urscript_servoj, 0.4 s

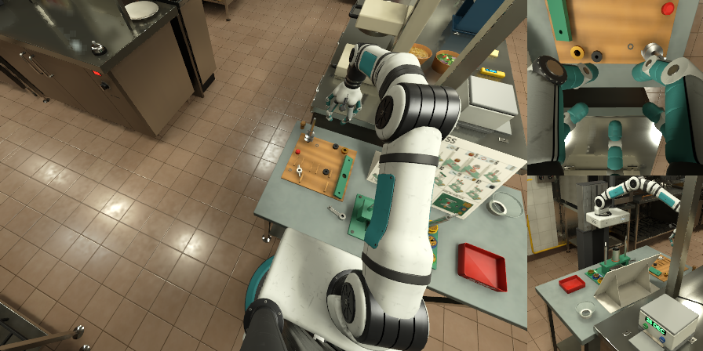R joints -16 52 62 0 66 -21, 722 188 234, 0 0 -100, 80 59 -1, 70, tips 0 -43 147, 40 -13 146, 25 35 147, -25 35 147, -40 -13 146. Torso joints 722. Base. Camera 3 214 889, 43 19 -88, 41 -91 0
servoj([-0.2768, 0.9037, 1.0891, -0.0023, 1.1517, -0.3582])
rq_move(143)
set_thumb([0.000, -0.043, 0.147])
set_index([0.040, -0.013, 0.146])
set_middle([0.025, 0.035, 0.147])
set_ring([-0.025, 0.035, 0.147])
set_little([-0.040, -0.013, 0.146])
set_torso([0.722])
set_base([0.000, 0.000, 0.0000])

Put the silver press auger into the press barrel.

servoj([-0.3866, 1.0193, 0.9414, 0.0016, 1.1796, -0.2506])
set_thumb([0.000, -0.043, 0.146])
set_middle([0.025, 0.036, 0.147])
set_base([0.000, 0.000, -0.0001])
